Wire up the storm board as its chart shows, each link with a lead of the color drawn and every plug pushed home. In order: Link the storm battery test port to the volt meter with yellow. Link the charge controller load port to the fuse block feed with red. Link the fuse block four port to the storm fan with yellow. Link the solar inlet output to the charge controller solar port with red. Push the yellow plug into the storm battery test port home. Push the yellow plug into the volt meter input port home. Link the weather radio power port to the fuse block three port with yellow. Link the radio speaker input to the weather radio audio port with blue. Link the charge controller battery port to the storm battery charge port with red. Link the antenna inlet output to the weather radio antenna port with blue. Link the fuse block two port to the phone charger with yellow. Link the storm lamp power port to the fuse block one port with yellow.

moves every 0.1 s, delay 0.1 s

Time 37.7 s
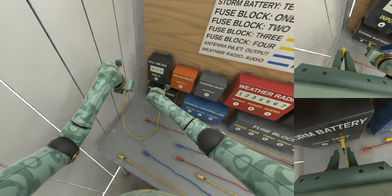C548 R525646369526583550589500454023e555597284 L476607366518582555595500469012e434598282 E500547

R504490468500503500503 L511490509500504500500
R516495468500505500500e514519477 L522499513500505500500
R527499469500507499500e519518476 L529505516500506500500
R536502470500508499500 L532507518501506500500
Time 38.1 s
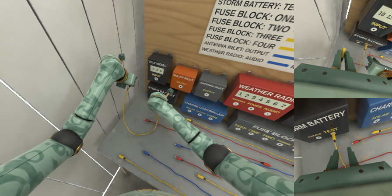C548 R530643355529582549586501449026e562606273 L484606371521582553593500463012e438594288 E500547

R541503472500508499500 L532507518501506500500
R538502475500507499500 L529506516501506500500
R532502479500506499500 L524505513501505500500
R523502484499505500500 L516504510501503500500
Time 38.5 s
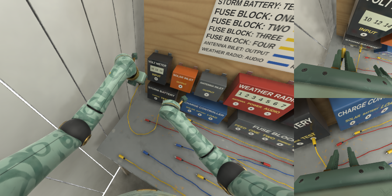C548 R546644345533582546580501440026e570611262 L496609378525582551589500455012e445588293 E500547

R515501490499504500500e509502492 L510503506501502500500
R508501495 L505501503
hold
hold
